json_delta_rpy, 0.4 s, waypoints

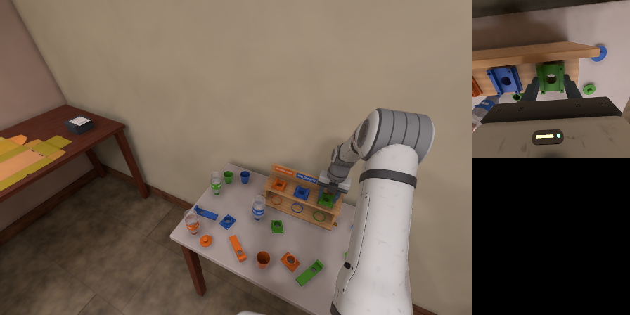R 641 -99 149, 0 -1 -100, -28 -96 1, 49. Base. Camera 7 166 856, 75 14 -65, 19 -98 0

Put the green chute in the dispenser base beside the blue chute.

{"arm": {"position": {"x": 0.6, "y": 0.0, "z": -11.1}, "rotation": {"roll": 0.0, "pitch": -0.1, "yaw": -0.7}, "grip": 0.36}, "base": {"forward": -0.8, "left": 0.0, "turn_left": 0.0}}
